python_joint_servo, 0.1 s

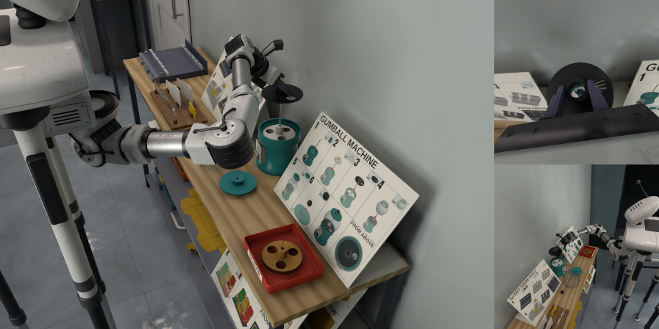R joints 50 100 -74 115 -112 76 60, 810 91 295, 70 11 -71, 17 -99 1, 40. Torso joints 680. Camera 197 -964 909, 34 72 -60, 91 -42 0
arm.servo_j([0.875, 1.749, -1.293, 2.015, -1.959, 1.328, 1.043])
arm.gripper.move(0.040)
torso.move(0.680)

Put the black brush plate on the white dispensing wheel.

arm.servo_j([0.884, 1.686, -1.383, 2.065, -2.065, 1.289, 1.092])
arm.gripper.move(0.030)
